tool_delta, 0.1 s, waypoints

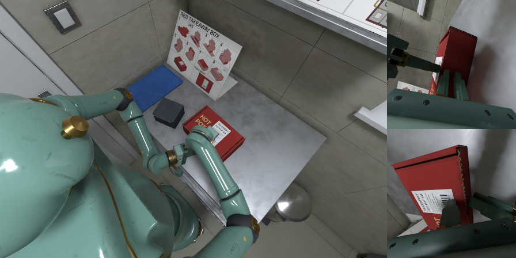R 38 732 316, 19 91 36, -68 39 -63, 0. L -2 766 291, 90 23 36, -18 97 -16, 12. Base. Camera 1670, -4 89 46, 100 4 0

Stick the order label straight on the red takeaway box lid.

R500504501498501500501 L501500501500500500501 B500500500
